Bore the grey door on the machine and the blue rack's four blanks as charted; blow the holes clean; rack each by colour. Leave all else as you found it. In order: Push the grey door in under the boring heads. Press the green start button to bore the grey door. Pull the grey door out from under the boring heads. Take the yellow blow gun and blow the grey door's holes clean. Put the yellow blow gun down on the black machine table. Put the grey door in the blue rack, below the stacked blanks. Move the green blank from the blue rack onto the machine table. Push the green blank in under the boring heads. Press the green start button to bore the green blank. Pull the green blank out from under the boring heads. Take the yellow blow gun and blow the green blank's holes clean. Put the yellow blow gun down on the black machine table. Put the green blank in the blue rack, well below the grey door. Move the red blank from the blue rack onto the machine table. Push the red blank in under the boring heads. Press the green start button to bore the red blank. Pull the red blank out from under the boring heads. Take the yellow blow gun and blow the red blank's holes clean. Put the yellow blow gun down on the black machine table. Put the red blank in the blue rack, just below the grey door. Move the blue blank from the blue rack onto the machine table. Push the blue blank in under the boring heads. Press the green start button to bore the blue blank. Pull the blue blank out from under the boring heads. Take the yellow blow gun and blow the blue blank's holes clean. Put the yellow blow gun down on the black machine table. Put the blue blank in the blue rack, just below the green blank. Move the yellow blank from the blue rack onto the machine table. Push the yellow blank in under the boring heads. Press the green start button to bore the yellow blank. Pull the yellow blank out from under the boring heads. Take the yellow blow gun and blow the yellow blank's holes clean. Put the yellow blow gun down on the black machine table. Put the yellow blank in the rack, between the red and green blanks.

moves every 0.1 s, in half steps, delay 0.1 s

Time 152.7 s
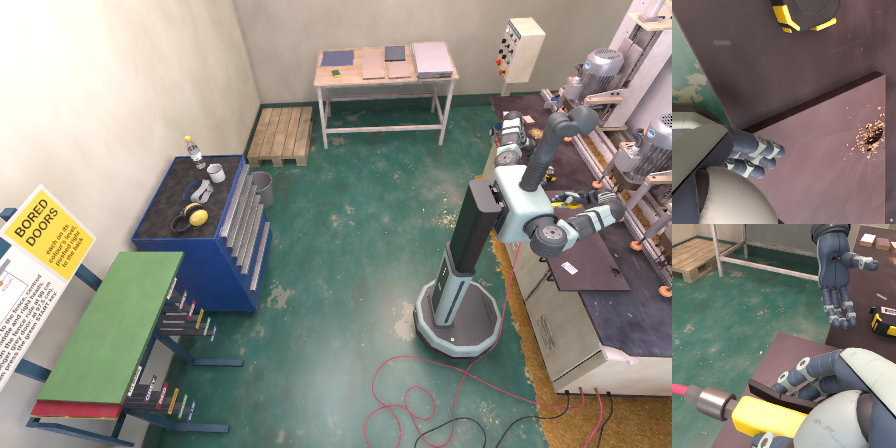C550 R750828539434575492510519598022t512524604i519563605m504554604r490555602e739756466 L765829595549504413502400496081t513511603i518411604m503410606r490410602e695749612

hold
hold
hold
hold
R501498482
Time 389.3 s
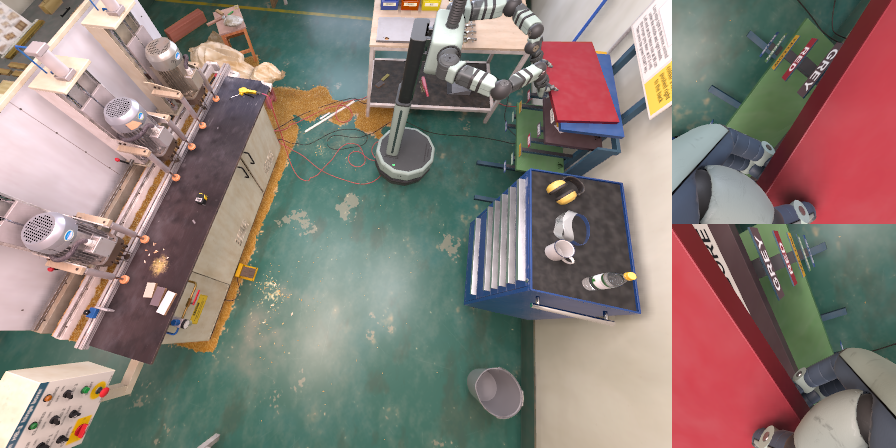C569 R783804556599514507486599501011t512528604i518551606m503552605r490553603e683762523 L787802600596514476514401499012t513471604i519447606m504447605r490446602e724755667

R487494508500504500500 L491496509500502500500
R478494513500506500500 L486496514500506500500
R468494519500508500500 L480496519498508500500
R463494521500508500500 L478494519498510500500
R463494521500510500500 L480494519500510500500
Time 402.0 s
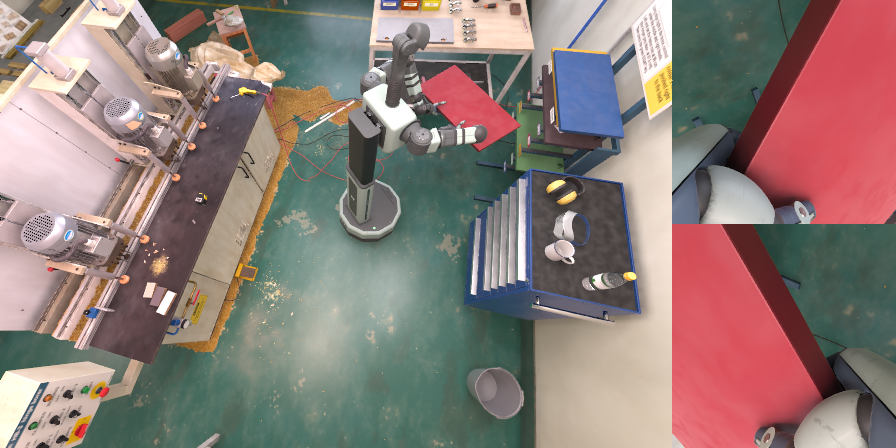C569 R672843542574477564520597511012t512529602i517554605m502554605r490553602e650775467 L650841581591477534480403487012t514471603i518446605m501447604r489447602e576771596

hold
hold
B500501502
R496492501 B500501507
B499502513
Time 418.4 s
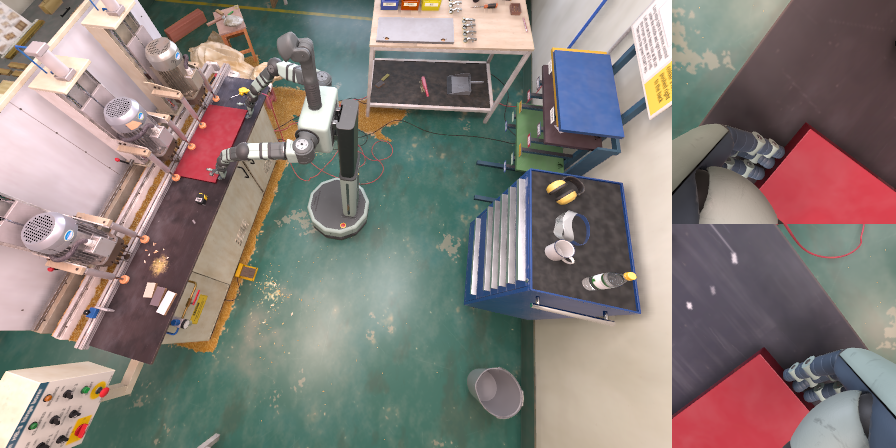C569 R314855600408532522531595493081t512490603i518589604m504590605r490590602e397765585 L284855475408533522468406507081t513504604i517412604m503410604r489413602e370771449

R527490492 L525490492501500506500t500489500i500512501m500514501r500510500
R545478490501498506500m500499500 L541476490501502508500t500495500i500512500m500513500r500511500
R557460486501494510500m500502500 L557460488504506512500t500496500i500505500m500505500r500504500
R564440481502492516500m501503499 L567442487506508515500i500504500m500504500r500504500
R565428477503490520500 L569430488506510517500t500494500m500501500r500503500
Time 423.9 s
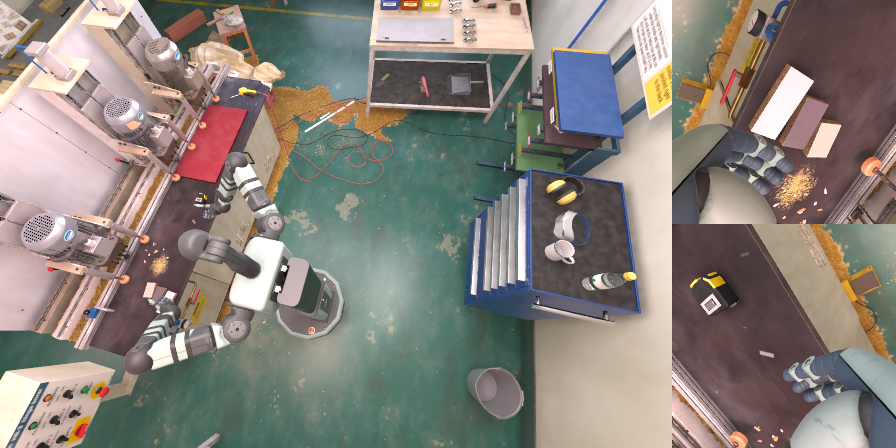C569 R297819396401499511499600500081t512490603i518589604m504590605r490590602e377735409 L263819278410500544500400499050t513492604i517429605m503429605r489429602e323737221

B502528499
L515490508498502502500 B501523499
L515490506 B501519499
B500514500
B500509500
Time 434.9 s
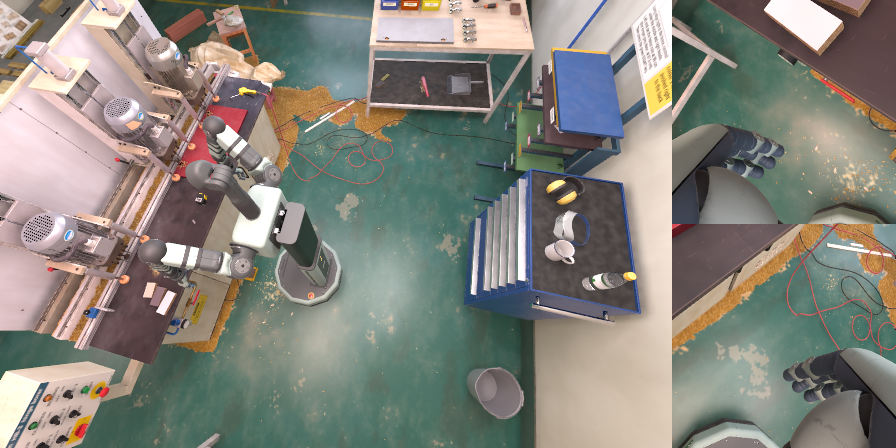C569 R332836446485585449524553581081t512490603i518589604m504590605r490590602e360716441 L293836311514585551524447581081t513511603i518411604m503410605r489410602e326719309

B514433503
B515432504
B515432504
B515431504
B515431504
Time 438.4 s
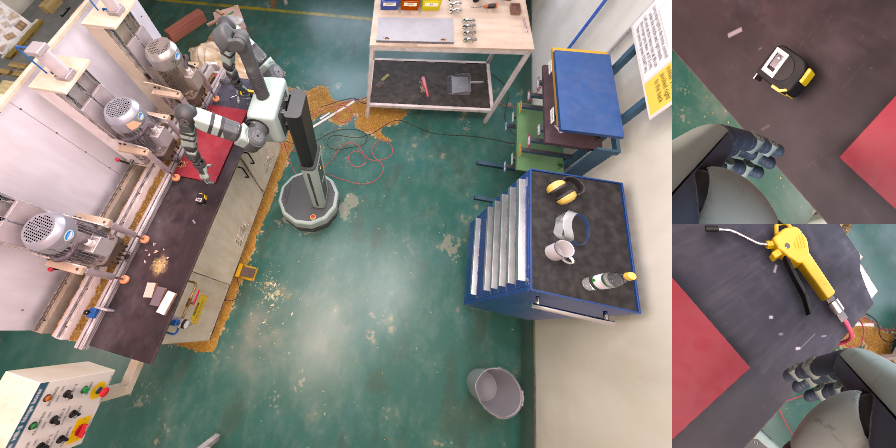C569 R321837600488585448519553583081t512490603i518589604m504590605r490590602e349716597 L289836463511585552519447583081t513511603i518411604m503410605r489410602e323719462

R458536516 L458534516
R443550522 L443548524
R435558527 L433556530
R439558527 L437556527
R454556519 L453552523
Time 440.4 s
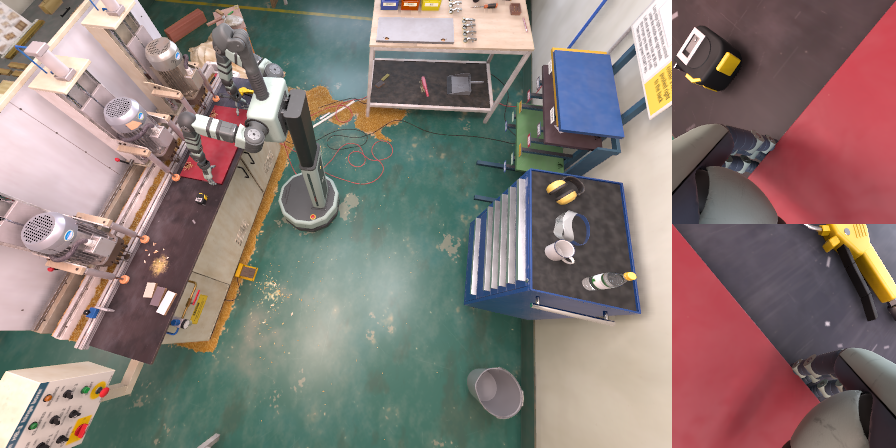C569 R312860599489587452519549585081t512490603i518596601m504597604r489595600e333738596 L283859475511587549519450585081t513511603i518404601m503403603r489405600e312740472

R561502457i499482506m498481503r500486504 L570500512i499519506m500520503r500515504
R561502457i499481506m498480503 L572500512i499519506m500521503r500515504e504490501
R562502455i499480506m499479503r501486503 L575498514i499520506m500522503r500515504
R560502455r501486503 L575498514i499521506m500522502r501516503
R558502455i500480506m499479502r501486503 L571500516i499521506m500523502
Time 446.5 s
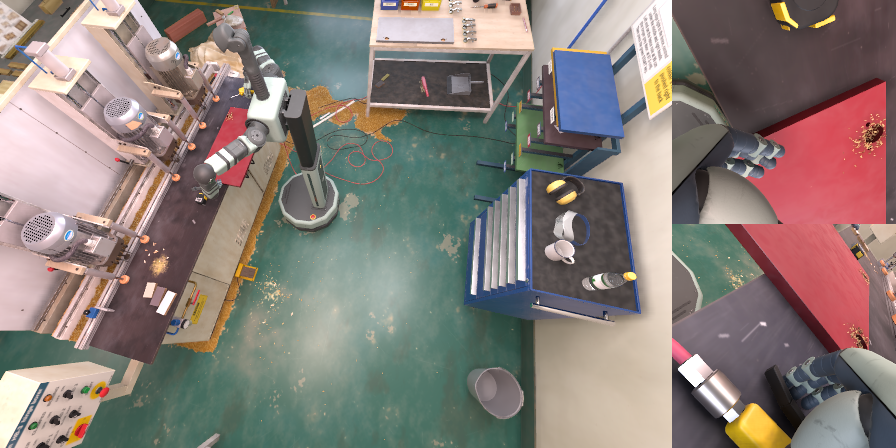C569 R321866649500600500474500404070t513498605i517580606m503581605r490581602e363781634 L292837458468504595499400503081t513511603i518411604m504411605r490410602e340747404

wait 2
R502498498
hold
R502498498
hold
R502498498
hold
Rt500502500i500499500m500497500r500496500
Rt500503500i500497500m500495500r500495500
Rt500503500r500495500
Rt500503500m500495500r500495500
Rt500503500i500498500m500495500r500495500
Rt500503500m500495500r500495500
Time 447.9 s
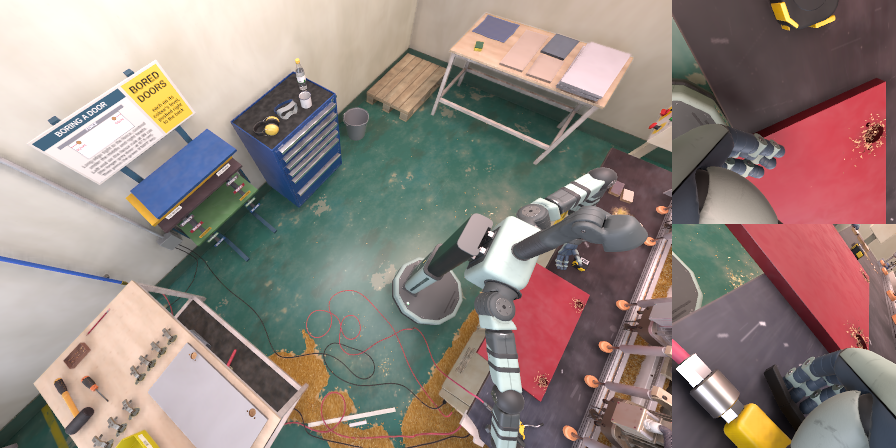C566 R651844160500600500568500573062t513501605i517577606m503576605r490575602e622758193 L765815316485504401500400496081t513511603i518411604m504411605r490410602e748725385

Rt500503500i501498500m500495500r500495500
Rt500503500i501498500m500495500r500495500
Rt500503500m500495500r500495500
Rt500503500i500498500m500495500r500495500
Rt500503500i500497500m500500499r500495500
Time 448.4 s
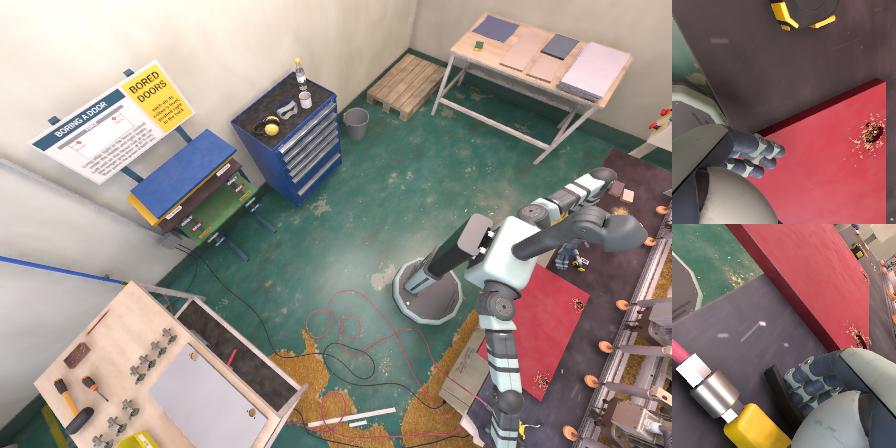C566 R651844160500600500568500573054t513505605i518575606m503569605r490568602e622758193 L765815316485504401500400496081t513511603i518411604m504411605r490410602e748725385

Rt500498500m500501500r500495500
Ri500498500r500501500
Ri500497499r500501500
hold
Rt500498500i500496500
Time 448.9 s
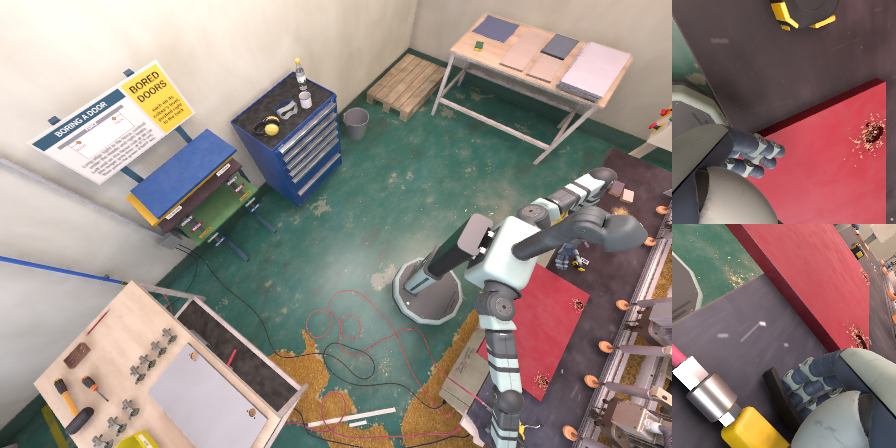C566 R651844160500600500568500573052t513505605i518571606m503568605r490565602e622758193 L765815316485504401500400496081t513511603i518411604m504411605r490410602e748725385

Rt500499500i500499500m500499500
Rt501517499i499490500m500494499r500498500
Rt502536493i499481496m500489497r500495499
Rt504546485i499474493m500487496r500493499
R500494503t503539487i500476493m500489497r500494499
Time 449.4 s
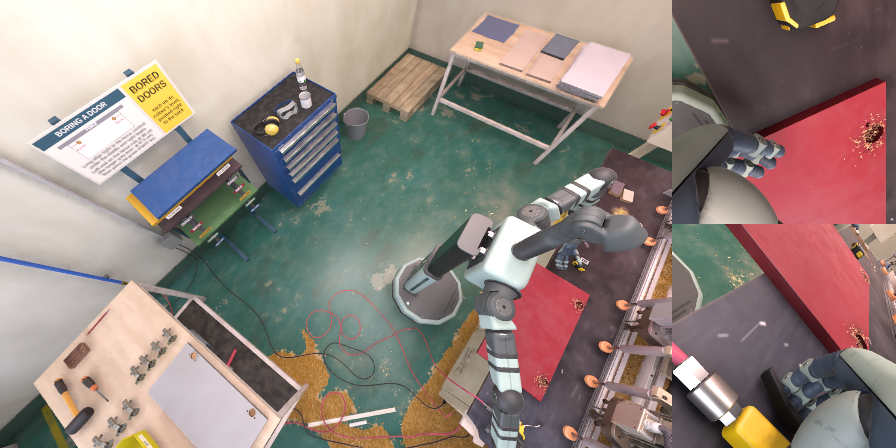C566 R651844160500600500568500573040t513512605i517565605m503563605r490563602e622758193 L765815316485504401500400496081t513511603i518411604m504411605r490410602e748725385

R501484504t499535484i500469489m501484496r500495499
R502472503t496534484r500495499
R502460503t495536483i499469489
R503452510501498502500t495539481i496473489r500497500
R500446524502500506500
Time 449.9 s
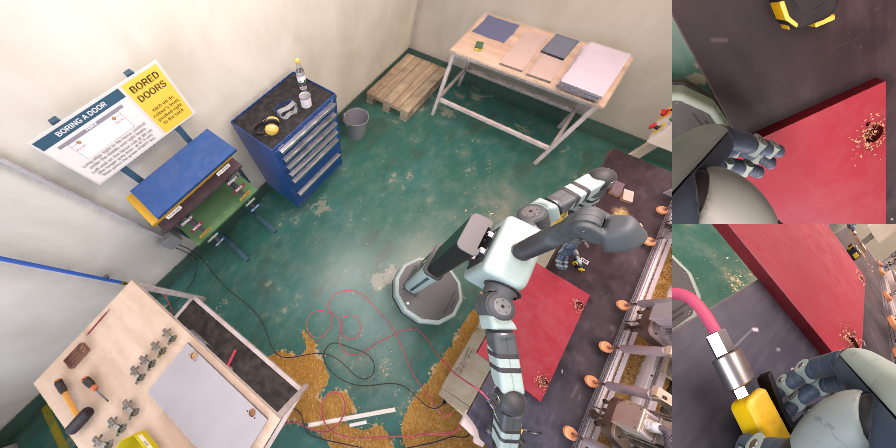C566 R651840160500600500569500573026t519518605i521558605m504555604r490555600e622754192 L765815316485504401499400496081t513511603i518411604m504411605r490410602e748725385

R500444542504502509500t496541480i497474490m500489496r500497500e543410499
R497442561507506517500i494476490e555394508
R493444573509508523500r501495499
R491444580510510525500
R496446584510510525500t496541480i498474489r501495499
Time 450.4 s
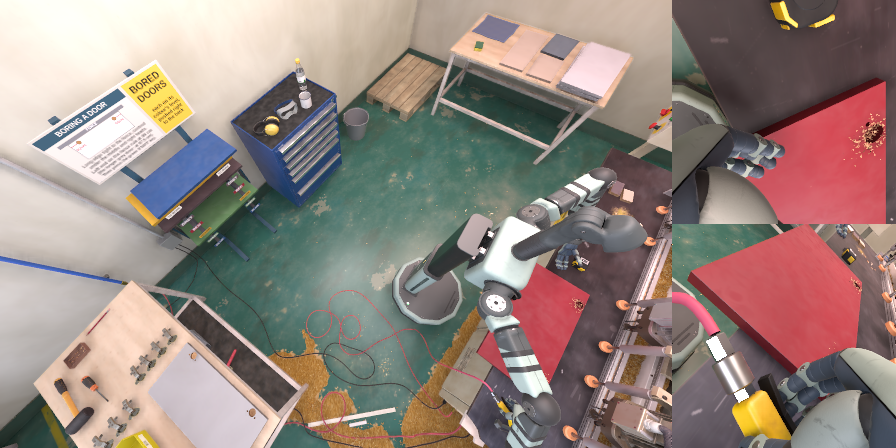C566 R650826172487599506572505570026t517517604i518558605m504555605r489554601e633730194 L765815316485504401499400496081t513511603i518411604m504411605r490410602e748725386

R503452584511510526500
R514462586511510526500
R530470587513510528500i494477491r500493498
R538476584511508526500
R541480579512508523500
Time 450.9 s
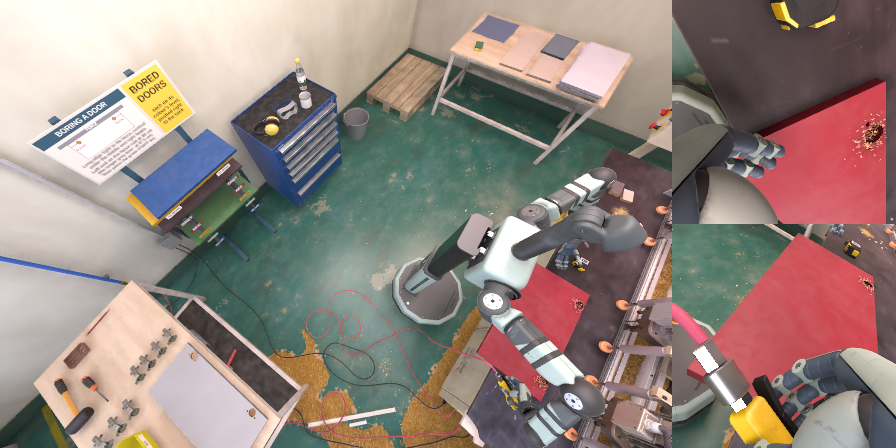C566 R650815192468593516576515563027t514515604i523555605m505554605r490555602e651713205 L765815316485504401499400496081t513511603i518411604m504411605r490410602e748725386

R534486564510508520500i502475490m500490496
R524490547508504514500
R511494526505502507500
R504498509502500503500
Ri495478490r501492497
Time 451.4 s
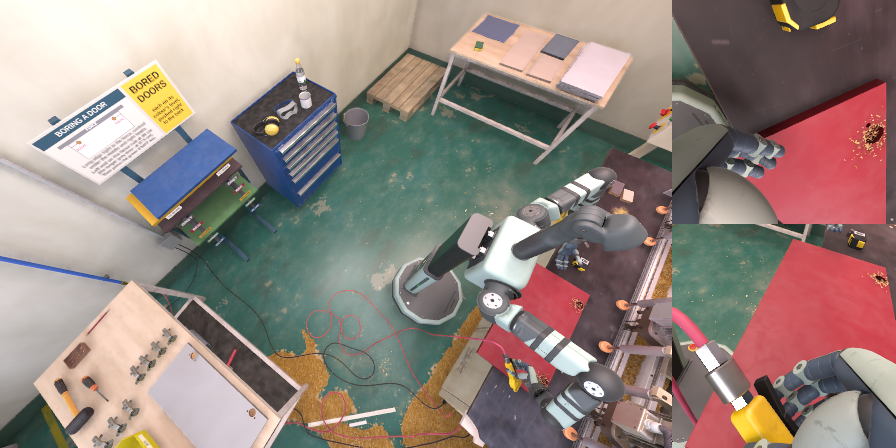C566 R659811210453584526577525559027t513516604i522556605m504554605r490555602e661708213 L765815316485504401500400496081t513511603i518411604m504411605r490410602e748725386

hold
R498498501 L498498501
hold
hold
hold
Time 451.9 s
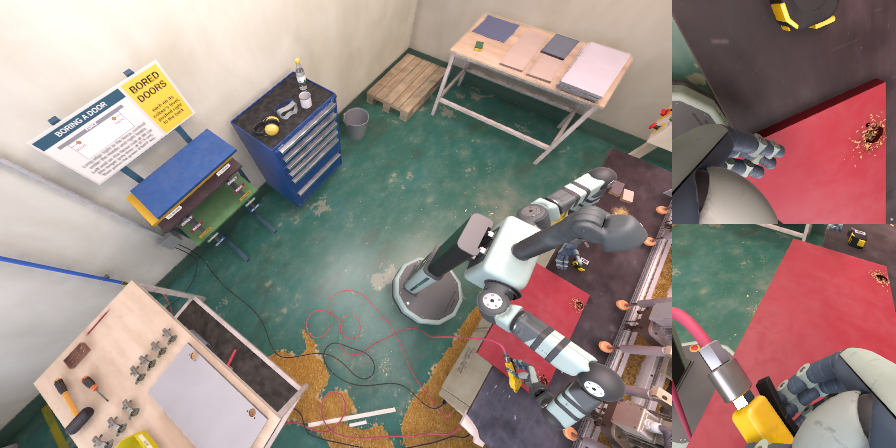C566 R659811210452583527577526559027t513516604i517556605m504554605r490554602e661708213 L765815316485504401500400496081t513511603i518411604m504411605r490410602e748725386

hold
hold
hold
hold
hold
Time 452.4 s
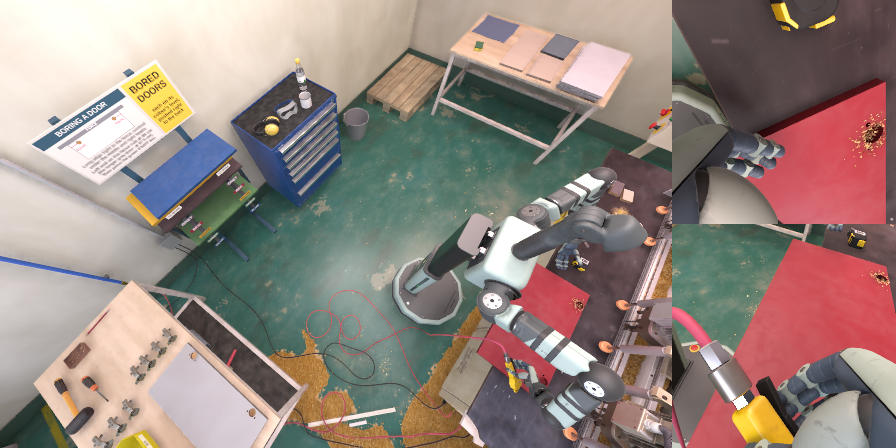C566 R659811210452584527577526559027t513516604i517556605m504554605r490554602e661708213 L765815316485504401500400496081t513511603i518411604m504411605r490410602e748725386

hold
hold
hold
hold
hold
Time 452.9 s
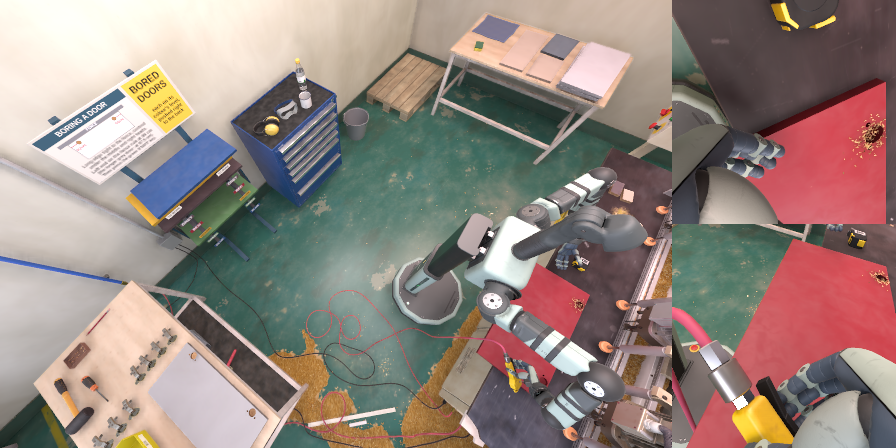C566 R659811210452584527577526559027t513516604i517556605m504554605r490554602e661708213 L765815316485504401500400496081t513511603i518411604m504411605r490410602e748725386

hold
hold
R510498515
R528498532
R548498554500494497500
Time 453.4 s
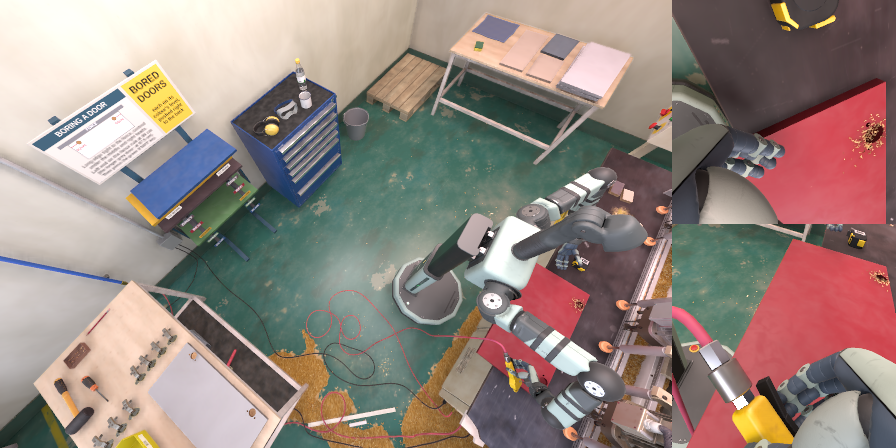C566 R660811211452584527577526559027t513516604i517556605m504554605r490554602e662708214 L765815316485504401500400496081t513511603i518411604m504411605r490410602e748725386

R565498574m500491497r500492497
R576498586499494498500
R581498590499492498500
R581498592502492499500
R579500591502494499500
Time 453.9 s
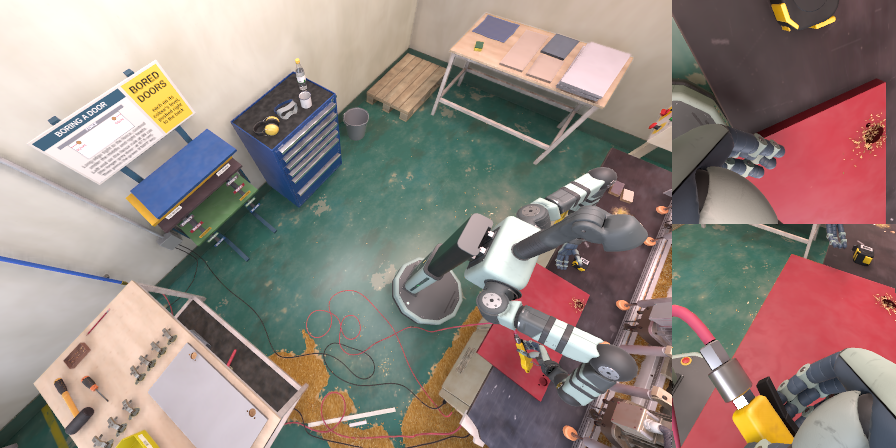C566 R678811230452584524574525562027t513516604i517557605m504554605r489553601e672705227 L765815316485504401500400496081t513511603i518411604m504411605r490410602e748725386

R580500588500494497500
R580498588500494497500
R579498591500494497500e523506535
R579498591500492497500e516508518
R581498590500492497500e512516506
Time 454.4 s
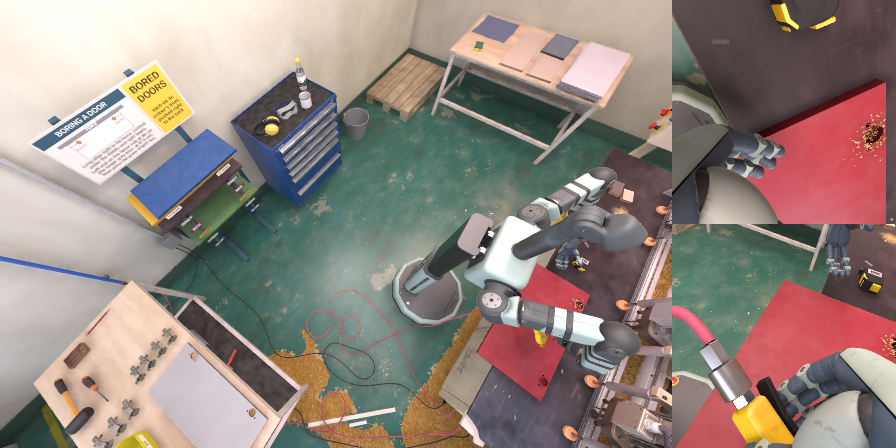C566 R700811255451584521571525566027t513516604i517556605m504554605r489553601e680705240 L765815316485504401500400496081t513511603i518411604m504411605r490410602e748725386

R580498588500494497500e518524512
R576498586500494497500t499542481r501492496e523530511
R571498582500494497500e522536507
R553498560502496499500e519534506
R532498538e513526505
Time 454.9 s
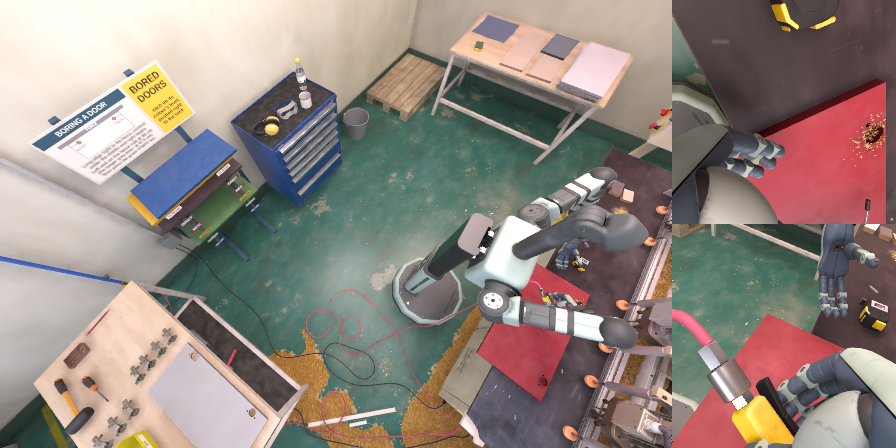C566 R722811279451585518567524570027t513516604i517556605m504554605r490553601e685711243 L765815316485504401500400496081t513511603i518411604m504411605r490410602e748725386

R513498518e507514500
R502498506500498497500e503508498
R499496498
hold
hold
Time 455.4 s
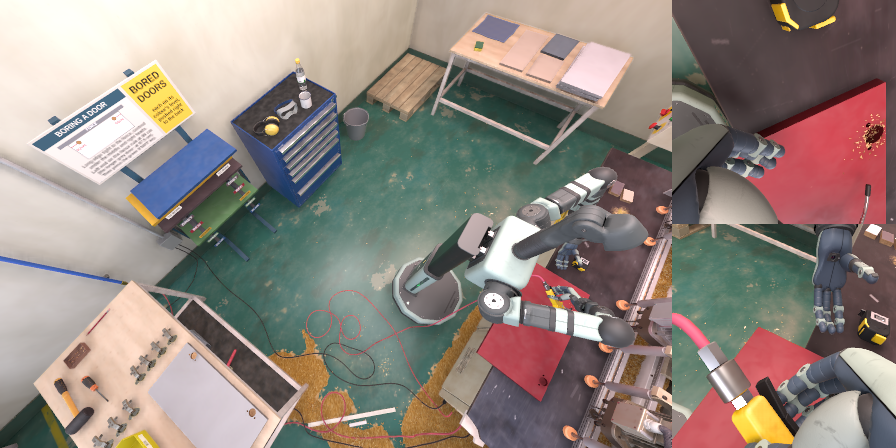C566 R727811284451585518567524571027t513516604i517556605m504554605r490553601e687714244 L765815316485504401500400496081t513511603i518411604m504411605r490410602e748725386

hold
hold
hold
hold
hold
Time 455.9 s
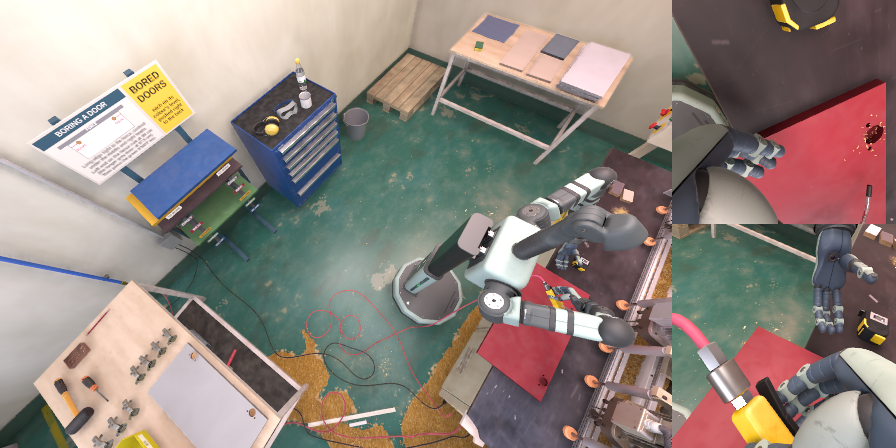C566 R727811284451585518567524571027t513516604i517556605m504554605r490553601e687714244 L765815316485504401500400496081t513511603i518411604m504411605r490410602e748725386

hold
hold
hold
hold
hold
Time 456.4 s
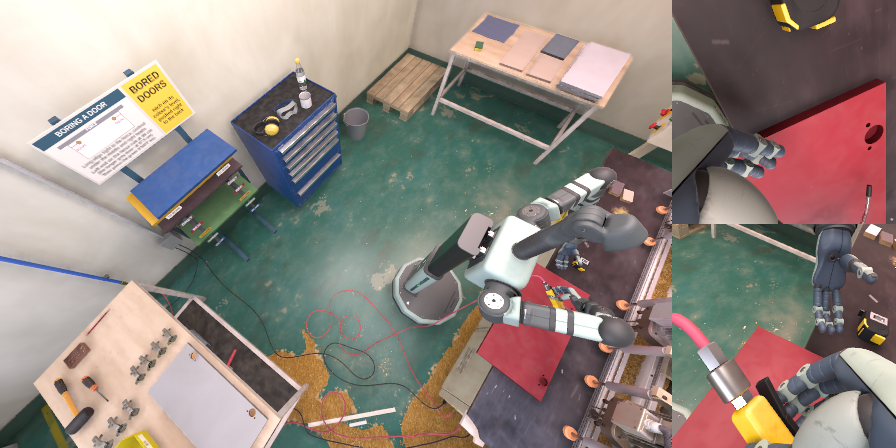C566 R727811284451585518567524571027t513516604i517556605m504554605r490553601e687714244 L765815316485504401500400496081t513511603i518411604m504411605r490410602e748725386

R487500485
R473502465499498496500t498542481
R456504438497498490500
R440506415496496488500
R429508401497496485500
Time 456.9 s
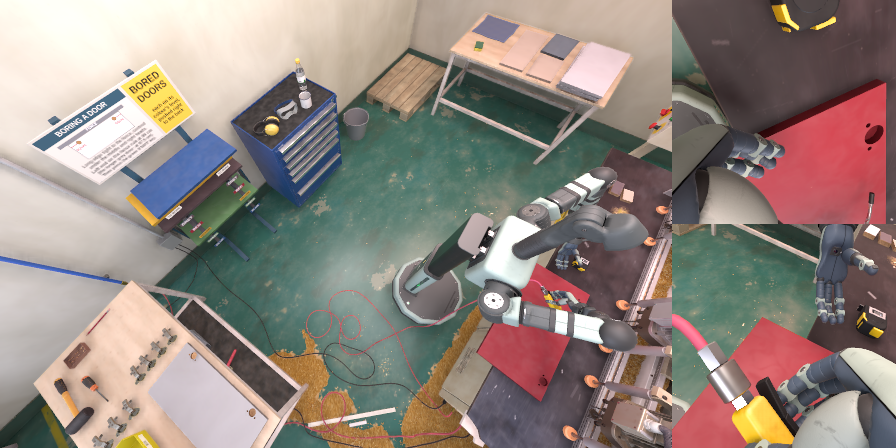C566 R722812277454587516567522571027t513516604i517556605m504554605r490553601e684711241 L765815316485504401500400496081t513511603i518411604m504411605r490410602e748725386

R424510397497496485500
R424510397497494485500
R424508394497494485500
R424508394497496485500
R422510394495496486500
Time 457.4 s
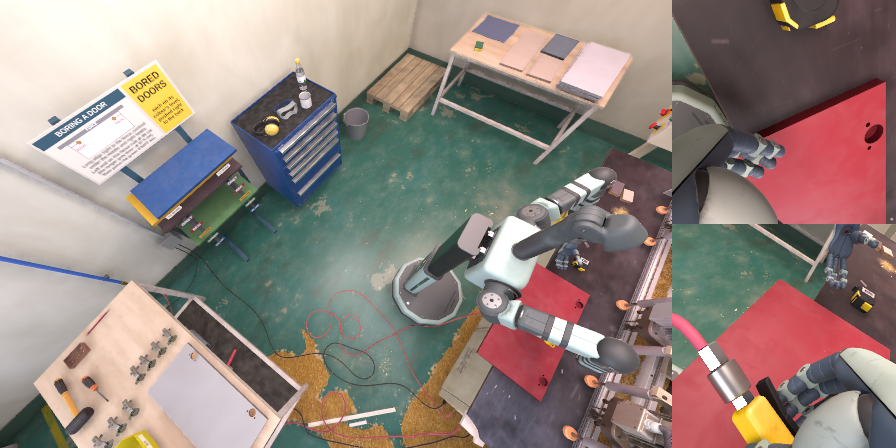C566 R705815252465593512568516572027t513516604i517556605m504554605r490553601e673705228 L765815316485504401500400496081t513511603i518411604m504411605r490410602e748725386

R422510394494494485500
R424508397496494483500
R423510395497496485500
R423510393495496486500
R424510394495494486500
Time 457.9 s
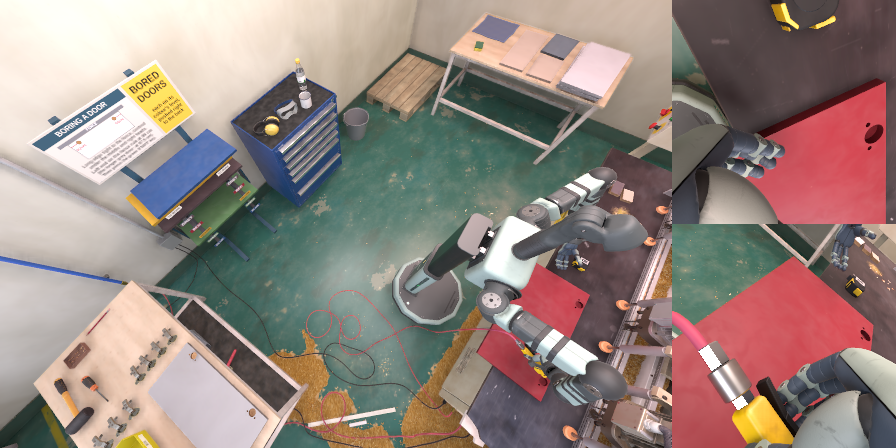C566 R683818220480598507568509573027t513516604i517556605m504554605r490553601e658706213 L765815316485504401500400496081t513511603i518411604m504411605r490410602e748725386

R423510395494494485500
R423510395494494485500
R424512394495494486500
R430514398495496486500
R439518404496496488500
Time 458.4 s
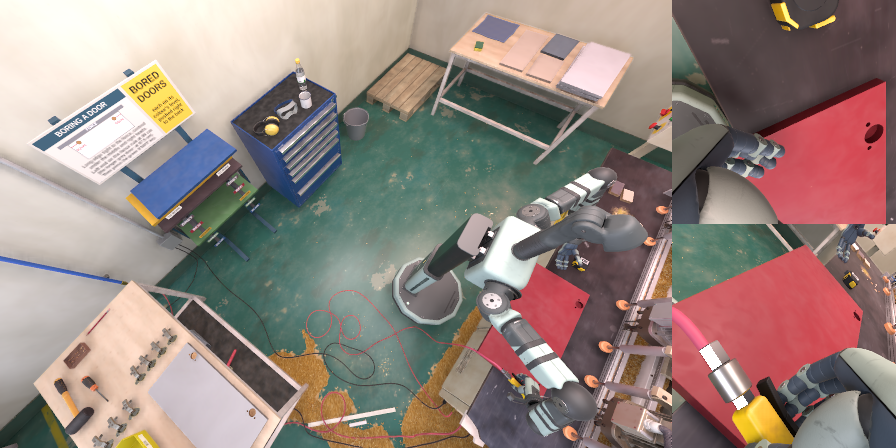C566 R663821191493600502566503575027t513516604i517556605m504554605r490553601e641714200 L765815316485504401500400496081t513511603i518411604m504411605r490410602e748725386

R453530410497496492500
R469542419498496494500
R482546430
R489548437
R494544453
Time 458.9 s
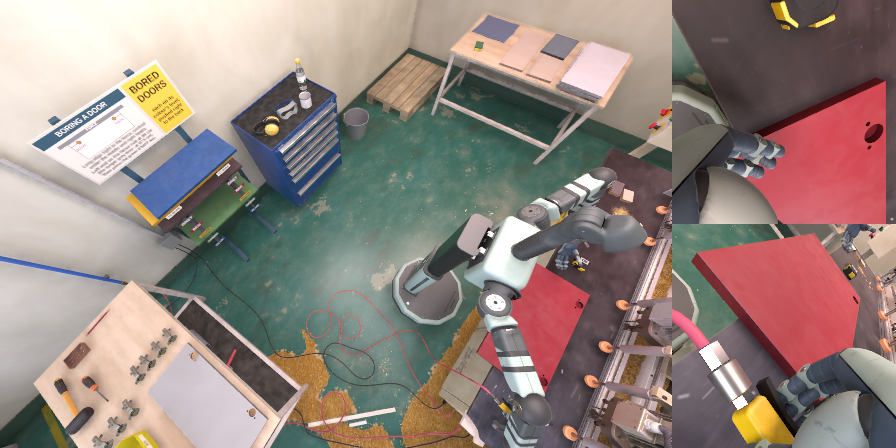C566 R653831167500600501565499576027t513516604i517556605m504554605r490553601e625736192 L765815316485504401499400496081t513511603i518411604m504411605r490410602e748725386

R495538472t497542481r501492496
R496532488
R499526498
R502518503
R502512503
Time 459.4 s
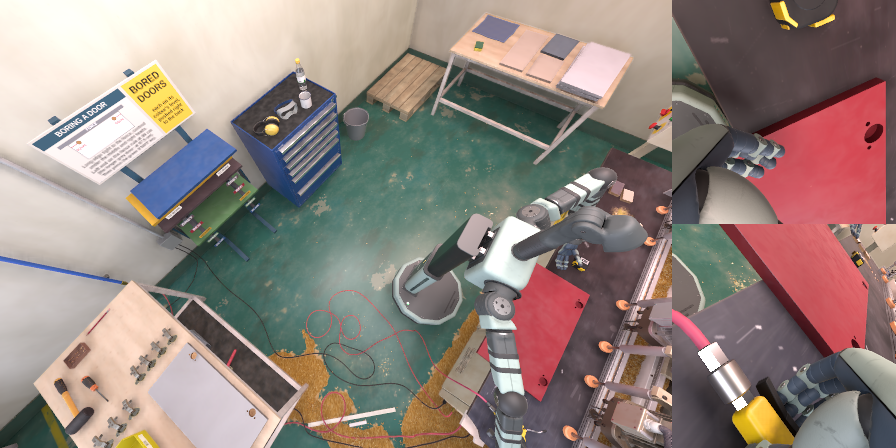C566 R651842159500600500565499576027t512516604i517556605m504554605r490553600e621754192 L765815316485504401499400496081t513511603i518411604m504411605r490410602e748725386

hold
hold
hold
Rt497527492i501486496m500495499r500496498 Lt500492502i500503501m500502500r500503500
Rt499505500i500497500m500499500r500499500 Lt500489501i500506501m500506500r500506500
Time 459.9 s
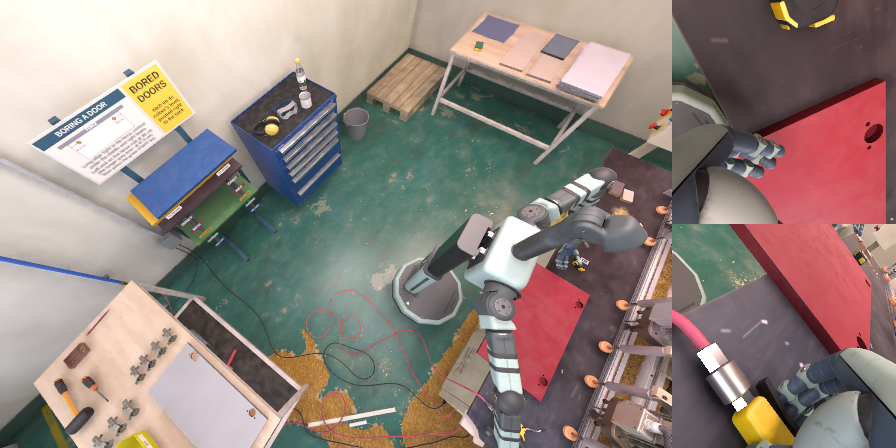C566 R651844159500600500565500576027t512516604i517556605m504554605r490554600e621756192 L765815316485504401499400496081t513511603i518411604m504411605r490410602e748725386

R501496504500500500500t500499500i500501500m500501500r500501500 L498500501500498500500t500487501i500509501m500509500r500509500
L500500500t500488500i500510500m500511500r500510500
Rt496504499i500498499m500501499r500502500 L500498500500498500500t500489500i500510500m500511500r500511500
R500496503498500501500t496507499i500497499m500500499 L500498500499496498500t500489500i500510500m500511500r500511500
R500496503498502501500t497506499i500500499m500502499r500504500 Lt500495500i500510500m500511500r500511500
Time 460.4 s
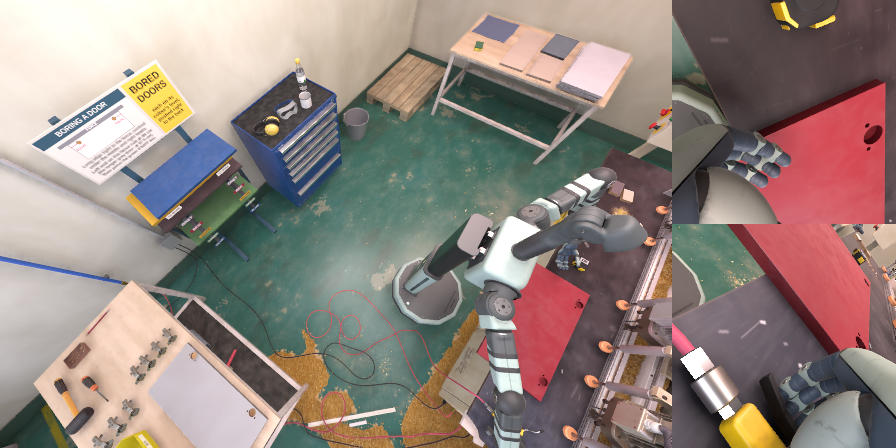C566 R652844159500600500566499575042t515505605i517562606m503558605r490555600e621756192 L765815316486504401500400496057t513494605i518424605m504423605r490423602e748725386

R500496503500502500500t497506499i500504499m500507499r500510501 L498500501500496500500t500496500i500504500m500505500r500505500
Rt498506500i501507500m500511500r500513501 L500500500i500504500m500505500r500505500
R497492502t498504500i501510499m500514499r500517501 L500500500500496500500t500496500m500501500
R497478502t499500501i502512500m500514500 L500500497499494498500t501482497i500511499m500506499
R500464503t500496500i501511499m500508500 L501500494497490500500t499500500i500501500m500501500
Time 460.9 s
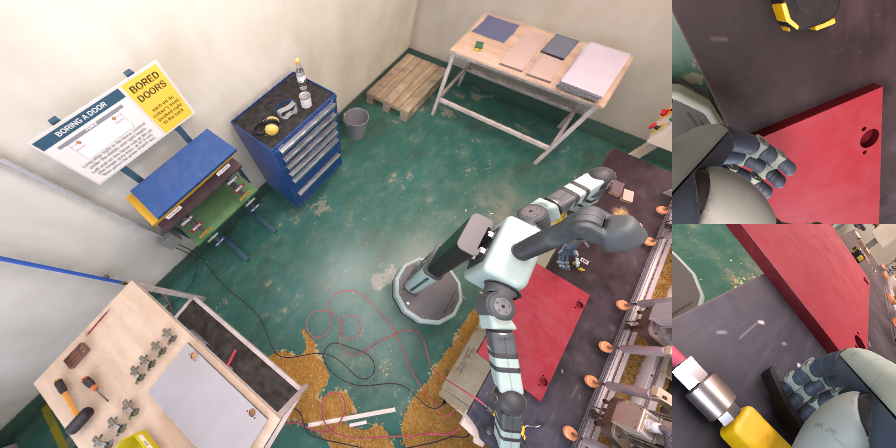C566 R652843159500600500566500575051t511507604i517572605m503570605r490570602e621755192 L766815315490504401499400496040t513486605i518434606m504434605r490434602e747725386

R505452507501506502500t501495500i500503500m500502500r500502500 L503500493497486500500t499504500i500499500
R511446512506514505500i500497500m500499500 L501500492497484500500
R525454521514534510500 L503500490499484498500
R539464531521552512500t501499500 L502500489499484498500
R548472540526566516500 L503500488499482498500
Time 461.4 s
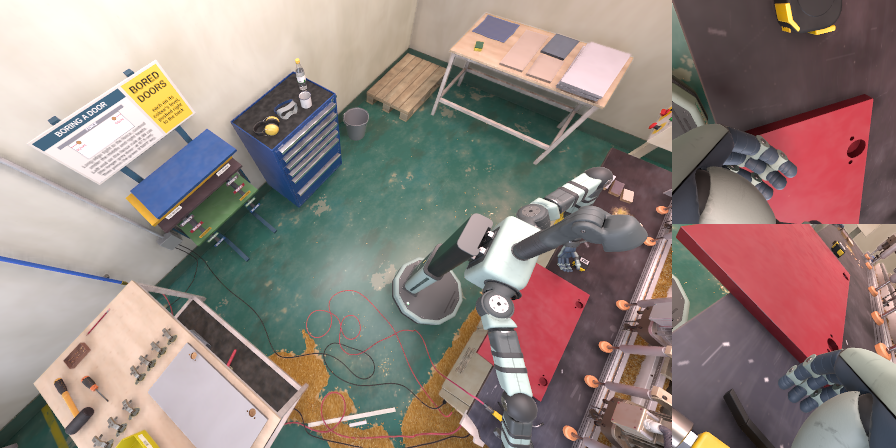C566 R655832162497600505576499565062t512503604i518578605m503577605r490577602e622742191 L767815312502502400499400498038t512485604i518435605m504435605r490435602e747727388

R550476543528574519500 L502502489497482500500
R553478543530578518500 L503502490497482500500
R552480542529578516500e483460507 L503500490499482498500
R550480543530578518500e481464508 L502500489499482498500
R549480541532576517500 L502500489496482498500
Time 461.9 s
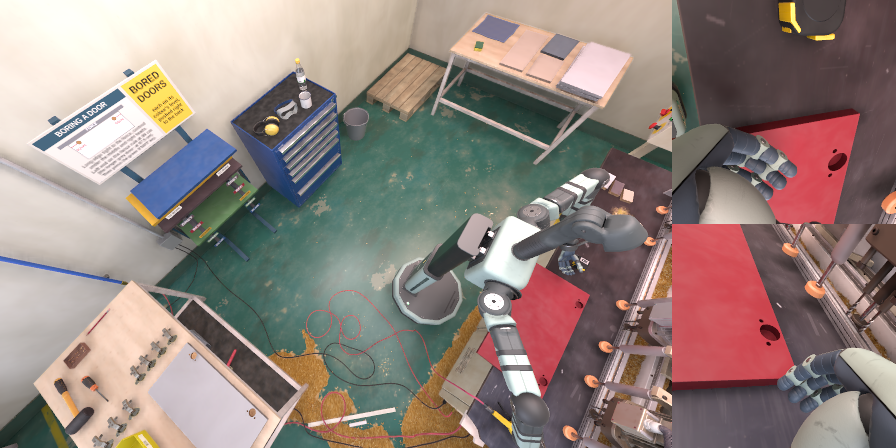C566 R669825173495593535600505502062t513502604i518577605m503577605r490577602e620728193 L769816309519500402498400500038t512486604i518435605m504435605r490435602e747730389

R544482537534574513500 L503500488497482500500
R540484533536574506500 L503500488499482498500
R535488529539574499500 L502500486499482498500
R531490527541574495500 L503500488499482498500
R529492526543574494500 L502500489499482498500
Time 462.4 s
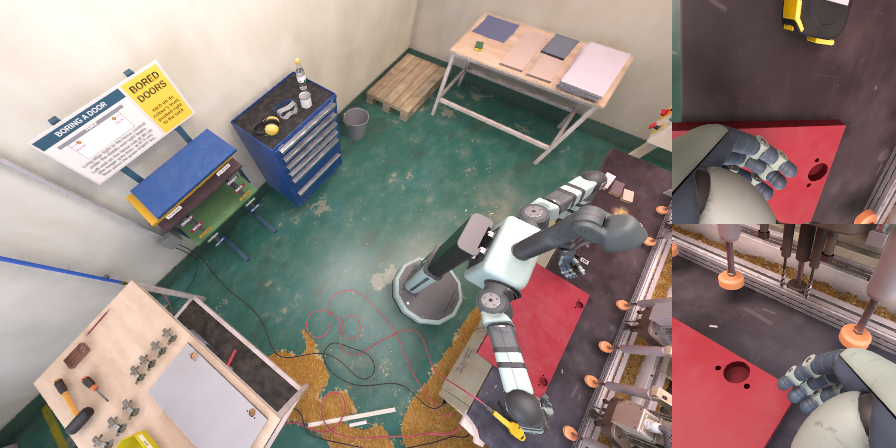C566 R682821184522577560577524441062t513502604i518577605m503577605r490577602e613724195 L771816305536498407497400501038t512486604i518435605m504435605r490435602e748734388

R529492526543574491500 L502500489496482498500
R529492531543574491500 L503500488496482498500
R529492531543572491500 L503500488499482498500
R528494529545570490500 L503500488499482498500
R526496526545568487500 L503500488497484500500
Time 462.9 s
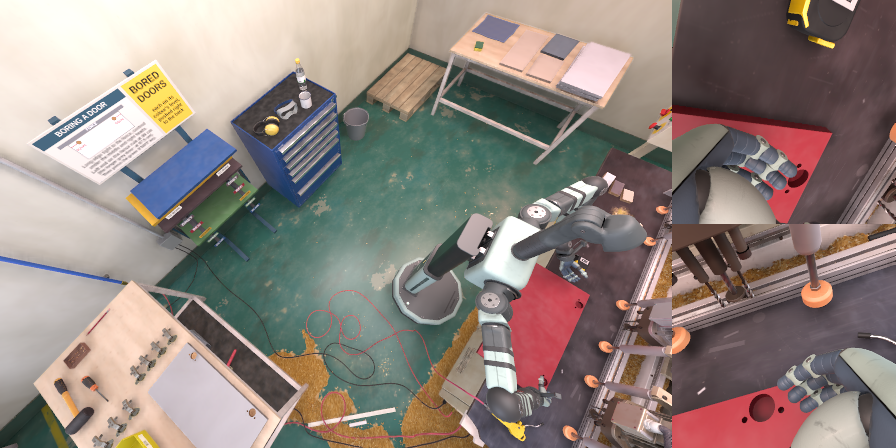C566 R691818190564553556532548418062t513502604i518577605m503577605r490577602e604730195 L772816302550495413496400503038t512486604i518435605m504435605r490435602e751739383

R522500521548566481500 L502500489497484500500
R520502518547564474500 L503500490499484498500
R517502517548564471500 L502500489499486498500
R518504514548562468500 L502500489497486500500
R518504514550560467500 L503500490497486500500
